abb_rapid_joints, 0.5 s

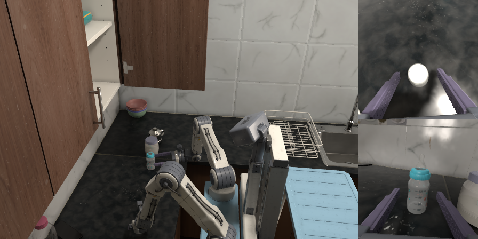R joints 67 64 103 98 83 14, 675 -512 59, 97 23 -9, 23 -97 0, 80. L joints -12 33 130 107 30 26, 667 -15 37, 28 -55 -79, -89 -45 0, 80. Torso joints 700. Camera 333 1096 1305, 11 -86 -51, -99 -12 0
T_ROB_R: MoveAbsJ [67.4,63.5,102.6,97.8,82.9,13.6], vmax, fine, tool0;
T_ROB_R: g_MoveTo 80.0;
T_ROB_L: MoveAbsJ [-11.7,32.9,130.5,106.9,30.3,26.3], vmax, fine, tool0;
T_ROB_L: g_MoveTo 80.0;
Set_torso [699.7];

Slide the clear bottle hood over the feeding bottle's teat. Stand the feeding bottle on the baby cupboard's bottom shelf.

T_ROB_R: MoveAbsJ [62.4,64.6,100.5,102.7,81.4,14.4], vmax, fine, tool0;
T_ROB_L: MoveAbsJ [-13.5,36.2,128.6,111.6,30.4,23.0], vmax, fine, tool0;
